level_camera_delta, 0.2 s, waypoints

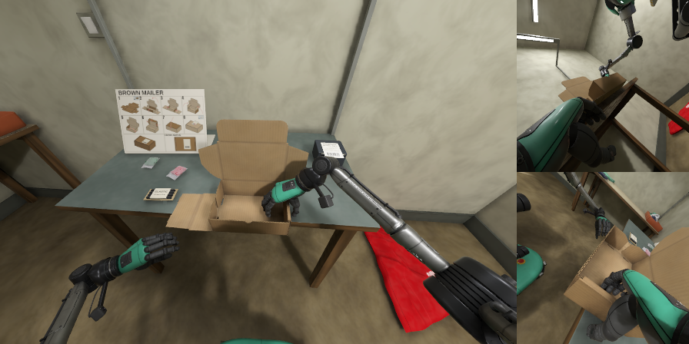R 74 482 345, 1 100 1, -100 1 4, 69, tips 15 4 125, 21 89 125, 4 89 125, -12 90 121, -27 89 109. L -296 580 260, 68 55 48, -59 80 -7, 52, tips 15 -15 124, 21 -80 125, 4 -85 125, -13 -85 122, -27 -89 109. Base. Camera 1299, 0 66 75, 100 1 0

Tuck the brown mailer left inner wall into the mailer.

R501511499499500497504t500501500i500502501m499506502r500500500l499502499 L501501527500499501506t500506500i500496500m500501500r500501500l500502500 B500500500
